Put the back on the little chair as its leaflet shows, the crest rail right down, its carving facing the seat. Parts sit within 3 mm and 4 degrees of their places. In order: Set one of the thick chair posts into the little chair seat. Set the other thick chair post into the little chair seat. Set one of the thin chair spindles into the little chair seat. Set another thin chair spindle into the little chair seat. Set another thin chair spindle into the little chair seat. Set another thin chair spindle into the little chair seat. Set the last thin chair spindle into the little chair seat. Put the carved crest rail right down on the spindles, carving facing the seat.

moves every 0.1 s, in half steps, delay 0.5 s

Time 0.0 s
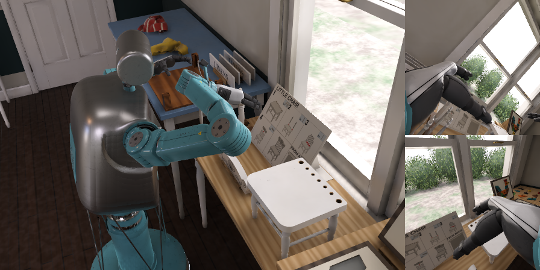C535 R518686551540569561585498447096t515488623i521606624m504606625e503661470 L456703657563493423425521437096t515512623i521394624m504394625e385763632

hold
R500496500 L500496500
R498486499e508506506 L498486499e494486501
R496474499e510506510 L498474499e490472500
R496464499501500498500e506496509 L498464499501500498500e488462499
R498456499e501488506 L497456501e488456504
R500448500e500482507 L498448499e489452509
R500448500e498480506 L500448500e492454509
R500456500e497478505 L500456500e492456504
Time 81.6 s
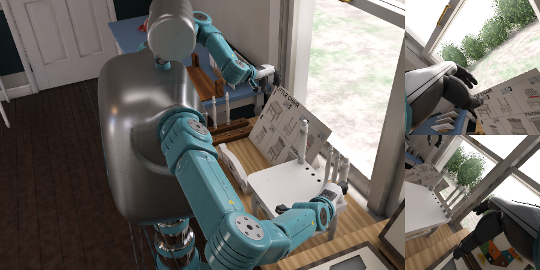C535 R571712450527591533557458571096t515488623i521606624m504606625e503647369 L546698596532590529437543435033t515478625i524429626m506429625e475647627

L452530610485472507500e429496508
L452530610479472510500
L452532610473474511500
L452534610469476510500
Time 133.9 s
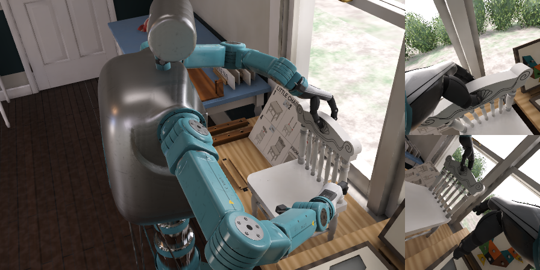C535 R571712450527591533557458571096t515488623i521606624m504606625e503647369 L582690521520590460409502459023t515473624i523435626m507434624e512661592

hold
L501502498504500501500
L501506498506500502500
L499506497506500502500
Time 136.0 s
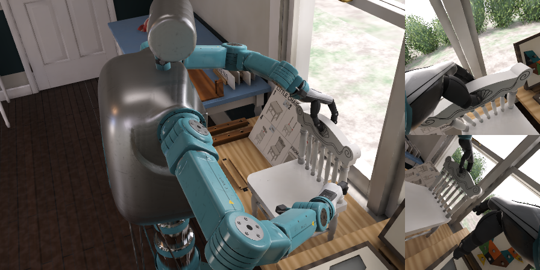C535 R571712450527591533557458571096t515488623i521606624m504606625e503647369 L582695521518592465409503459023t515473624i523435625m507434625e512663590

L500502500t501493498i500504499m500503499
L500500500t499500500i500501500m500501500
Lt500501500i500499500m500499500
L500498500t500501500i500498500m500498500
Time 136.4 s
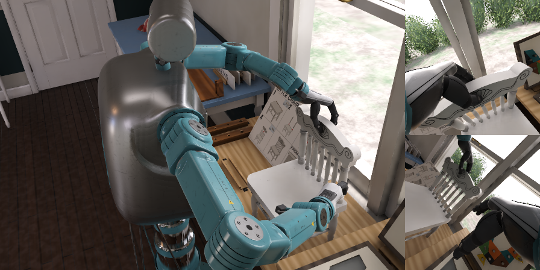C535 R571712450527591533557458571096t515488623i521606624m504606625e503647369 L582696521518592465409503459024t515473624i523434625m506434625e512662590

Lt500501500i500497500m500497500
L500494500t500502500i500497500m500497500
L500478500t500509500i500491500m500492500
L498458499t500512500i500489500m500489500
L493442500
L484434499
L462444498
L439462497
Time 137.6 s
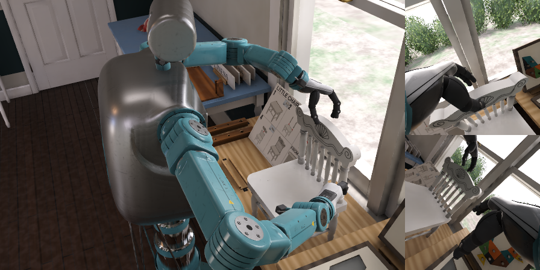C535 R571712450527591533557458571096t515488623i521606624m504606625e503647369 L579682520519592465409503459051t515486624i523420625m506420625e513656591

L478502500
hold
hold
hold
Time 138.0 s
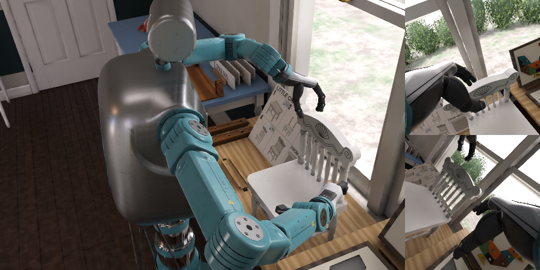C535 R571712450527591533557458571096t515488623i521606624m504606625e503647369 L565678520519592465409503459052t515487624i523420625m506420625e511655595

hold
hold
hold
hold
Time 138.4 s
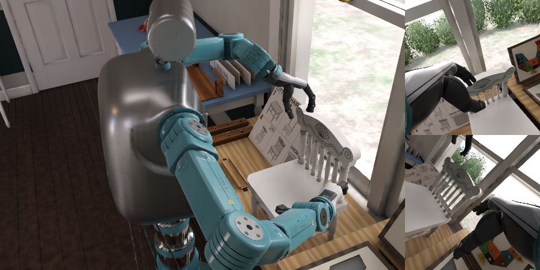C535 R571712450527591533557458571096t515488623i521606624m504606625e503647369 L561679520519592465409503459052t515487624i523420625m506420625e511655595

hold
hold
hold
hold
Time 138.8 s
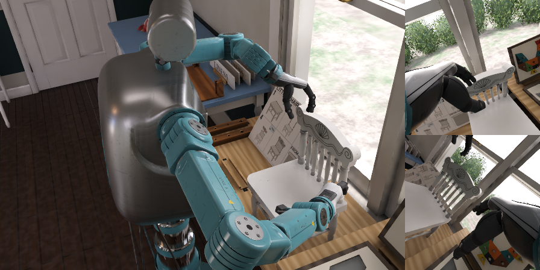C535 R571712450527591533557458571096t515488623i521606624m504606625e503647369 L561679520518592465409503459052t515487624i523420625m506420625e511655595

hold
hold
hold
hold
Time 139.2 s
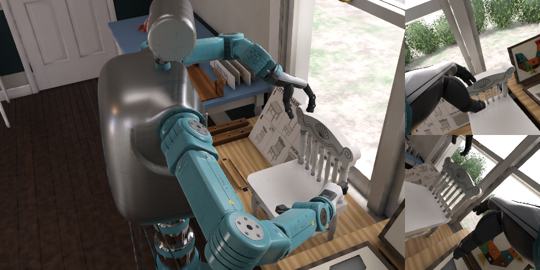C535 R571712450527591533557458571096t515488623i521606624m504606625e503647369 L561679520518592465409503459052t515487624i523420625m506420625e511655595

done
